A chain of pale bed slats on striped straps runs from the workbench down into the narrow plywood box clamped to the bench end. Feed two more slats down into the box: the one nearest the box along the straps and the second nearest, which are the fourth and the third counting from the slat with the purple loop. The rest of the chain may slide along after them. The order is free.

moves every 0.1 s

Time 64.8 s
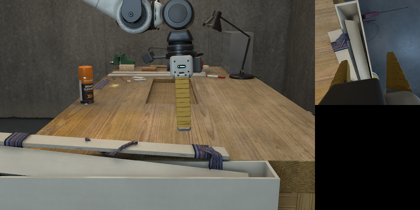C514 R517559443505600493496493400111e414453463

done
